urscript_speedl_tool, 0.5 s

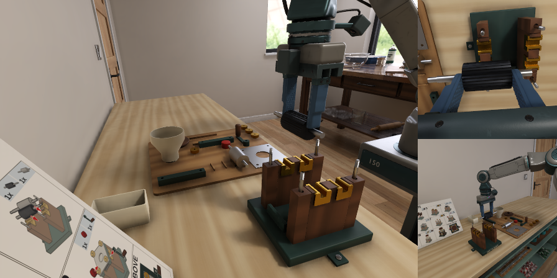R 159 129 396, -1 100 0, 28 0 -96, 62. Base. Camera 342, -2 39 92, 100 6 0

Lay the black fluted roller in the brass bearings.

speedl(in_tool([0.032, 0.073, 0.059, 0.00, 0.00, 0.00]), a=5)
rq_move(137)
set_base([0.000, 0.000, 0.000])
